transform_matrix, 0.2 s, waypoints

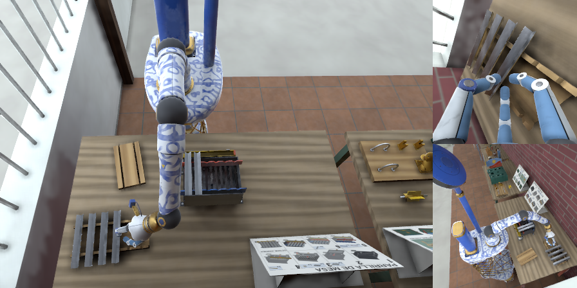R 654 -187 60, 4 -71 -71, -5 70 -71, 18, tips 0 -17 146, 15 9 147, -15 9 146. Base. Camera 868 75 1114, -48 8 -87, 6 100 6
matrix: -0.998 -0.052 0.036 0.654 -0.062 0.704 -0.707 -0.187 0.012 -0.708 -0.706 0.060; gripper: 0.018; thumb: 0.000 -0.017 0.146; index: 0.015 0.009 0.147; middle: -0.015 0.009 0.146
base: 0.000 0.000 0.000

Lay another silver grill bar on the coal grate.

matrix: -0.998 -0.051 0.044 0.656 -0.067 0.704 -0.707 -0.187 0.005 -0.708 -0.706 0.049; thumb: 0.000 -0.018 0.147; middle: -0.014 0.008 0.146
